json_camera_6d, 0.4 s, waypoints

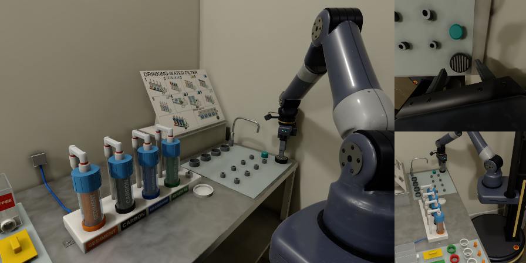R 375 84 946, -1 95 31, 45 -27 85, 70. Base. Camera 418, 1 -95 -31
{"arm": {"position": [0.375, 0.084, 0.946], "rotation": [-0.892, -0.147, 0.428, 0.452, -0.270, 0.850], "gripper": 0.070}, "base": [0.000, 0.000, 0.000]}

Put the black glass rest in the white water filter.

{"arm": {"position": [0.373, 0.111, 0.954], "rotation": [-0.891, -0.147, 0.429, 0.453, -0.270, 0.850], "gripper": 0.070}, "base": [0.000, 0.000, 0.000]}
